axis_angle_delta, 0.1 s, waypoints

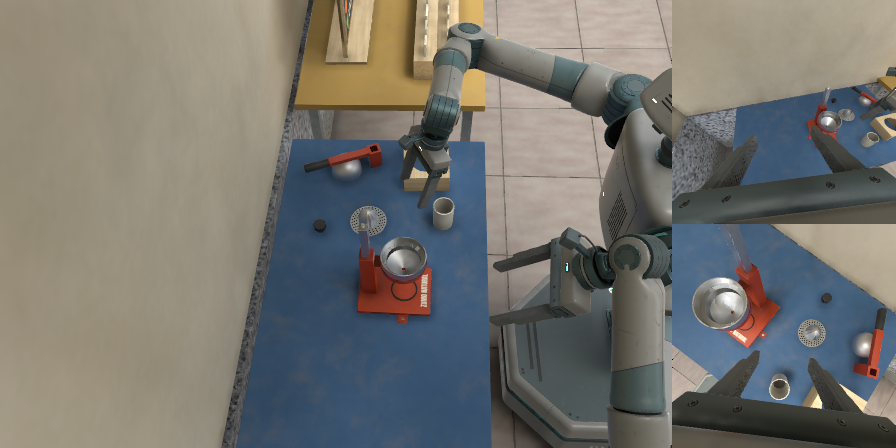R 579 -109 219, 24 11 -96, 43 -90 0, 89. L 425 328 491, 72 -12 -68, -13 -99 4, 97. Base. Camera 579 901 1581, 12 -55 -83, -99 -6 -10

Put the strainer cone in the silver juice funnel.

right position: 2.5 -11.3 -1.7; rotation: -0.35 0.83 -0.44 6.5; gripper: 6.9
left position: 5.7 -10.7 -0.3; rotation: 0.26 0.35 -0.90 1.1; gripper: 8.8
base: 0.0 0.0 0.0
